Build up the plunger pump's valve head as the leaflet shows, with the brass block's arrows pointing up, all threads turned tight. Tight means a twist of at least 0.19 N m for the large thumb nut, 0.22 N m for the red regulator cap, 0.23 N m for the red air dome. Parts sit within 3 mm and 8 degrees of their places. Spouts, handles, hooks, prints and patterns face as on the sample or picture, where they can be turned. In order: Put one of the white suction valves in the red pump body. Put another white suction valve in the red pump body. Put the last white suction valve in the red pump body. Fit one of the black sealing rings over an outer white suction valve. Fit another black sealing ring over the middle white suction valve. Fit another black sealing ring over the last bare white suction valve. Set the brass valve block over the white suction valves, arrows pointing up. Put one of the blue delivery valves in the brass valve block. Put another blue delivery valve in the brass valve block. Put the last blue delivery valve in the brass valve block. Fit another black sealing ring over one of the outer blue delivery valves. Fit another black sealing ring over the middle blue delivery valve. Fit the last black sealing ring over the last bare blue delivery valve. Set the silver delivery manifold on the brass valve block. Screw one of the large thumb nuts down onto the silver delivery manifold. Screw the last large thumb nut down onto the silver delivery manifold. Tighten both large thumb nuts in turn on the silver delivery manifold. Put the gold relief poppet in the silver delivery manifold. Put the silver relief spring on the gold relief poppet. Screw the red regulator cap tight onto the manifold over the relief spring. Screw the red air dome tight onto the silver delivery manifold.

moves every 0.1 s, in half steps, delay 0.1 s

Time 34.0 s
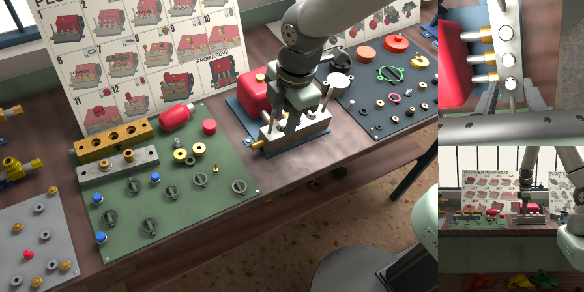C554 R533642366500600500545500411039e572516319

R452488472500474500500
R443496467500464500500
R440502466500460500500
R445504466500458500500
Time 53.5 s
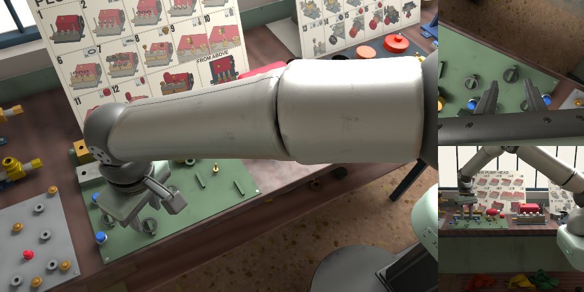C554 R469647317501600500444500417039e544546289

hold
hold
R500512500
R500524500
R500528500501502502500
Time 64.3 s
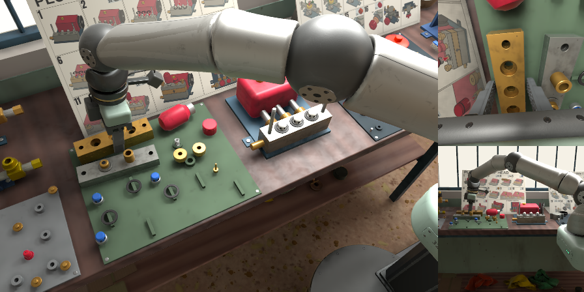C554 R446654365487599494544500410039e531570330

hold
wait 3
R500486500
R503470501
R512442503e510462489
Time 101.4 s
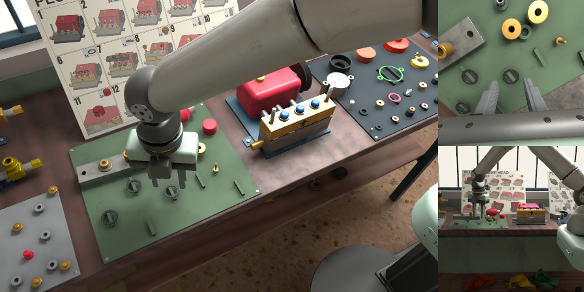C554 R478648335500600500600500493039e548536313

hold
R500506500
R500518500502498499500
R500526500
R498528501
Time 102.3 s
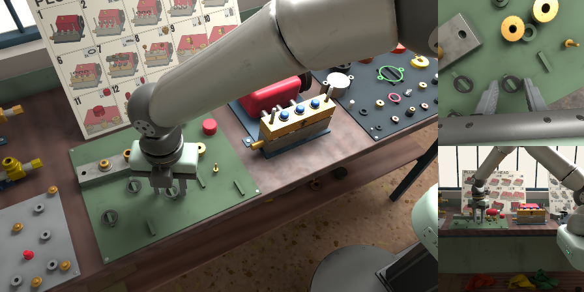C554 R478656335500600500600500493039e545540314

hold
hold
R500500500500500500489
hold
hold
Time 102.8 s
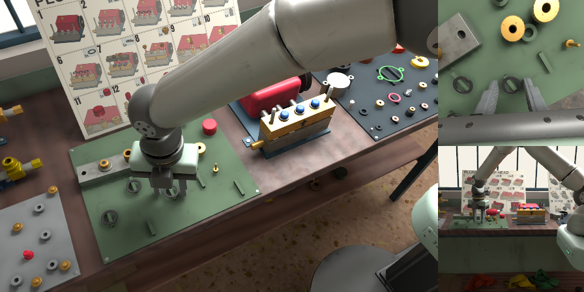C554 R478656335500600500600500493030e545540314

hold
R500500500500500500497
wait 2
R500486500e507494490
R503468501500502500500
R520452510500508500500
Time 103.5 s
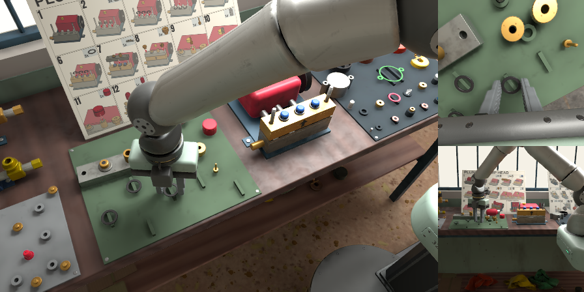C554 R478652335500600500600500493030e546538313

R542444525500514500500
R560442534500520500500
R574448541500526500500
R580454545500530500500
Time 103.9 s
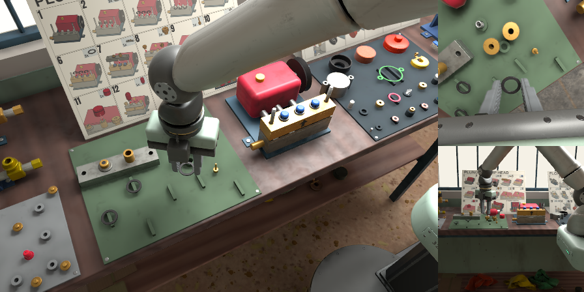C554 R491640342500600500597500478030e558527314

R582456544500534500500
R582460544499536498500
R583462545499536498500
R584464547502536499500
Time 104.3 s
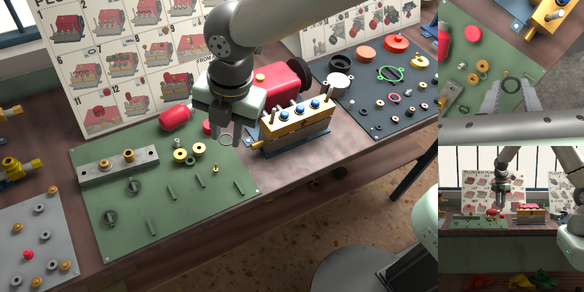C554 R509631352500600500588500452030e571517316

R584464547502538499500
R584464547499538498500
R584466547499536498500
R585472546499534498500
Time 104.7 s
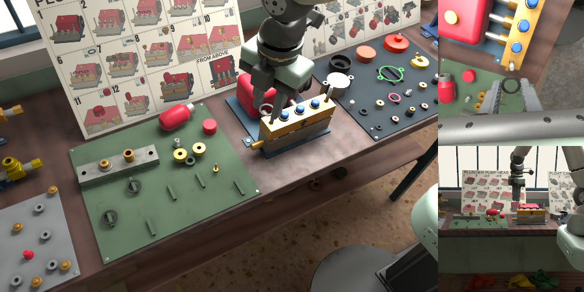C554 R528623362500600500571500429030e585510317

R588482547500534500500
R585500546500532500500
R577520544499528498500e512496508
R555540532499522498500e485504509
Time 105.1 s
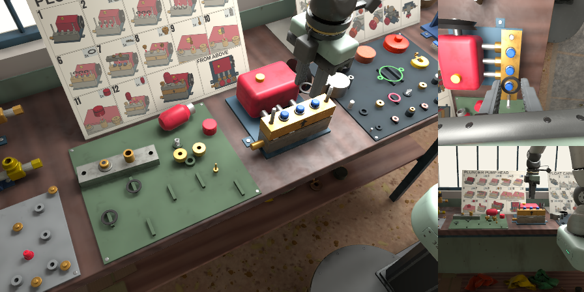C554 R545622371500600500553500415030e593507319

R532550516502516499500
R515542509502508499500
R503528503500504500500
R500516500
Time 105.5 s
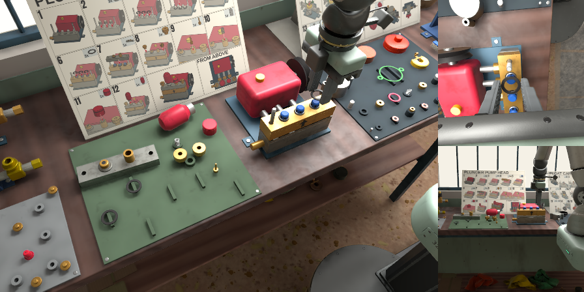C554 R551631375500600500544500410030e588509322

hold
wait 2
R500500500
R500504500
R500508500
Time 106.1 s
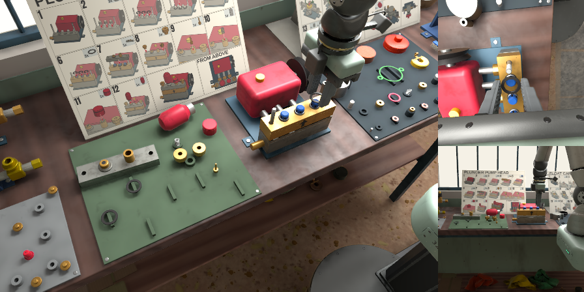C554 R551633375500600500544500410030e587510322

R500508500
R500508500
R500510500
R500510500
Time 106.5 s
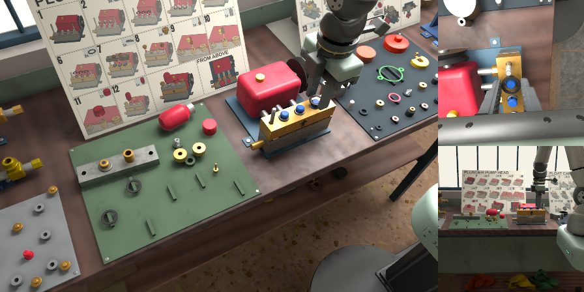C554 R551635375500600500544500410030e585510323

R500508500
R500508500
R500510500
R500510500
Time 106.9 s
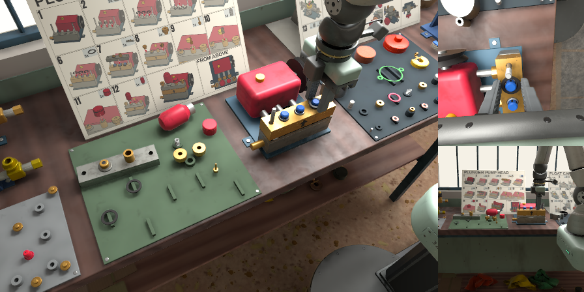C554 R551636375500600500544500410030e584511323

R498510501
hold
R500500500
hold
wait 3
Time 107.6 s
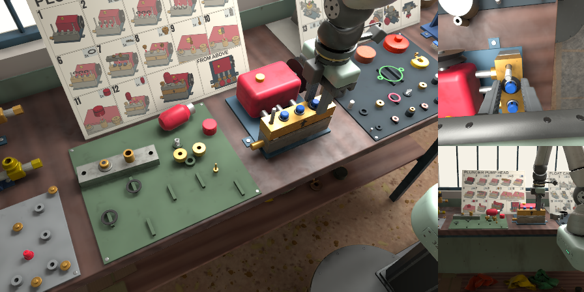C554 R551638375500600500544500410030e583511324

hold
R500500500500500500509
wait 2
R500492500
R498482501
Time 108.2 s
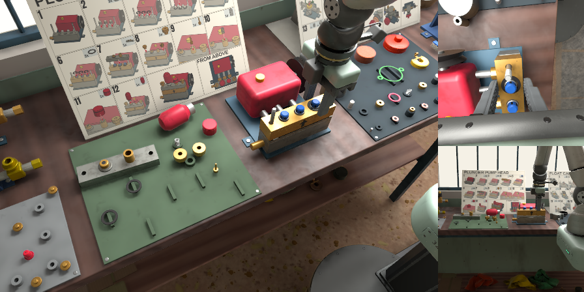C554 R551637375500600500544500410039e584511323

R489464496500504500500
R478448490500510500500
R456448481500516500500
R429460471500522500500
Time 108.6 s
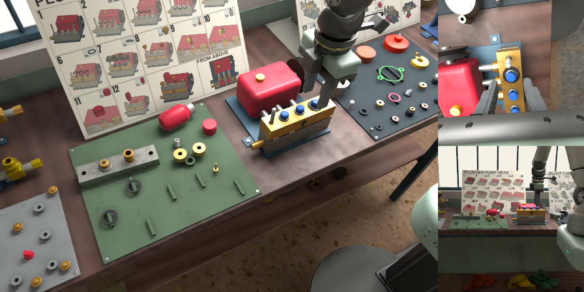C554 R548628374500600500539500408039e588509319

R411480464500526500500
R405496462500528500500
R405508462500530500500
R407516461500530500500
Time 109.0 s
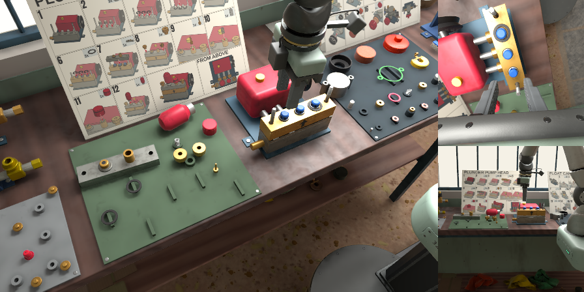C554 R528625366500600500519500402039e579513315

R405520462500532500500
R405522462500534500500
R407522461500534500500e434544471
R407522461499532503500e437548469
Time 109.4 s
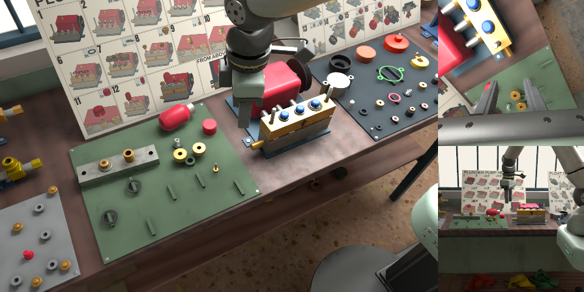C554 R507629357501600500494500400039e564522309

R408522463499532503500e440550475
R408522463500532500500
R407524461500532500500
R410528462501530502500
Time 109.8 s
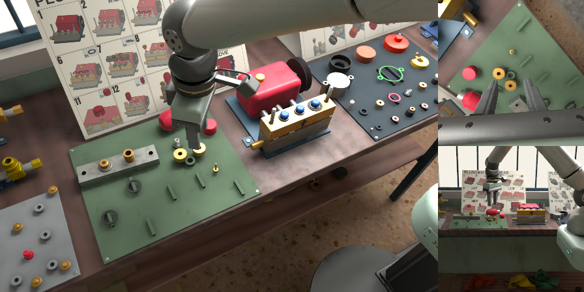C554 R486634348501600500469500405039e550534304

R411530464501528502500
R413532465501524502500
R425536471498520501500
R442536479498516501500
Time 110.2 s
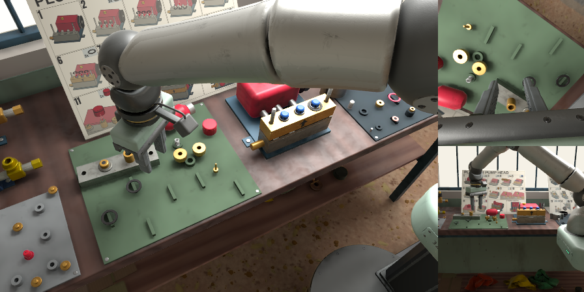C554 R467641340501600500450501413039e539549302

R463532486501510502500
R481526493501504502500
R492516497
hold
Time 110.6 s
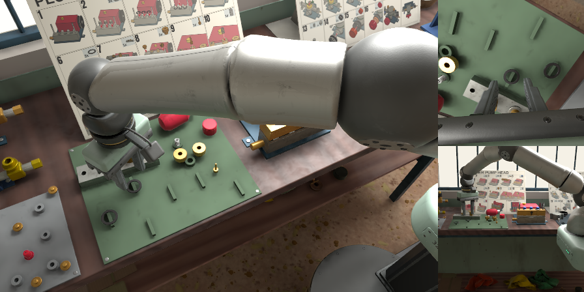C554 R460648338501600500445500417039e535556302

hold
hold
hold
R500512500500502500500
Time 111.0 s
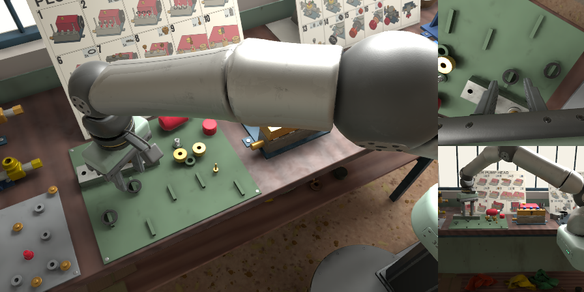C554 R459648337500600500445500417039e535556302

R501522502
R501528502
R502526499
R500522500
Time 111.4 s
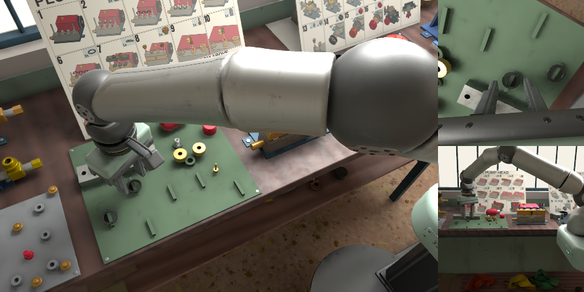C554 R459653338500600500444500417039e534558302

R500516500
hold
hold
hold
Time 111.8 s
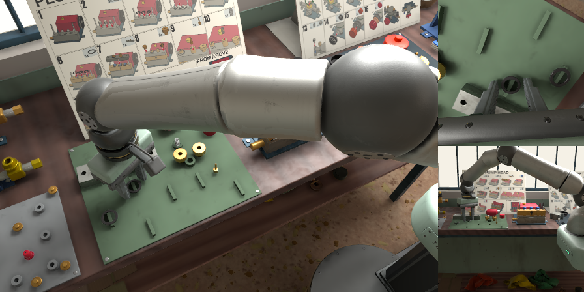C554 R459656338500600500444500417039e534559303

R500500500501500502489
hold
hold
hold
R500500500500500500497
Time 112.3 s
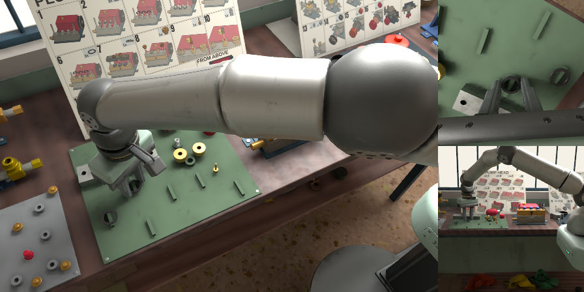C554 R459656338500600500444500417030e534559302

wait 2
R500486500
R503468503
R522452510500494500500e520462495
R546444518499486498500e532442498
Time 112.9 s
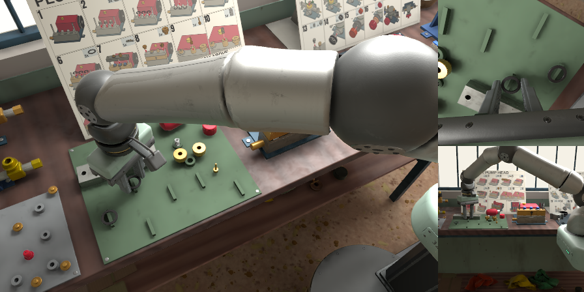C554 R461649339500600500446500416030e536554302

R569446525499478498500e543428502
R583454532500472500500e551424505
R588460534500470500500e553426511
R590464538500468500500e556432516
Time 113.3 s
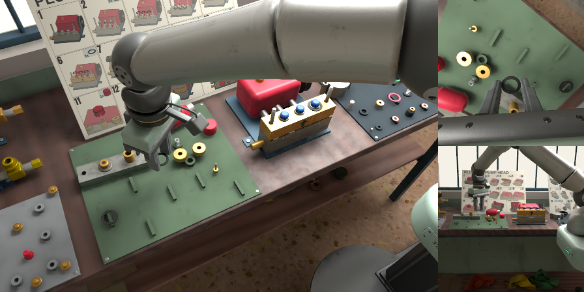C554 R479639345499600500463500407030e547537303

R593466539500466500500
R594468536499464498500
R592470537499462498500
R590470538502462499500
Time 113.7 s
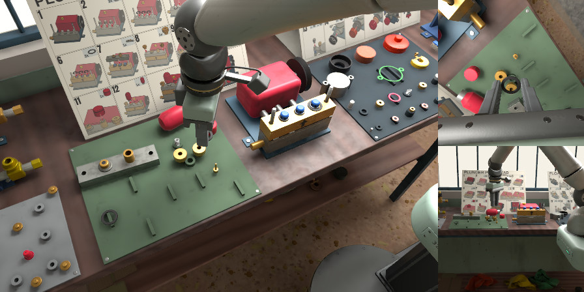C554 R500631354499600499491499400030e561524309

R592470537502462499500
R592470537499464498500
R593474539499466498500
R595480538500466500500
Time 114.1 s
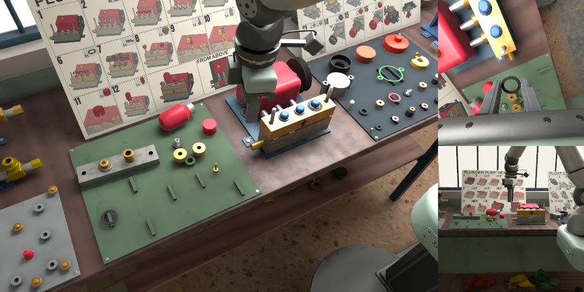C554 R520625362499600499519500402030e577514314

R594490536500470500500
R589504536501474497500
R571524529501478497500
R546538518500484500500
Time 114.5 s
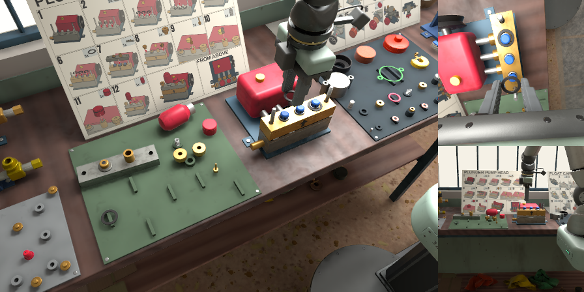C554 R539626369500600500539500408030e587509319

R525536511500490500500
R511526504
R503514501
hold
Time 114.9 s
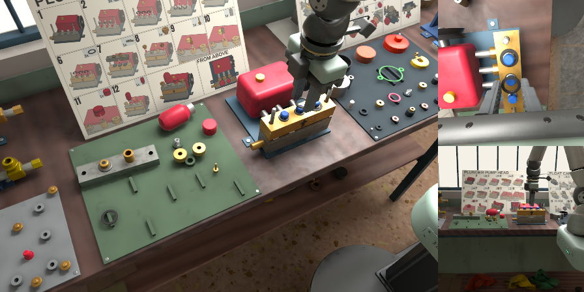C554 R543632371500600499543500410030e585511321

R498500501500498500500
hold
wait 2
R499502498
R499506498
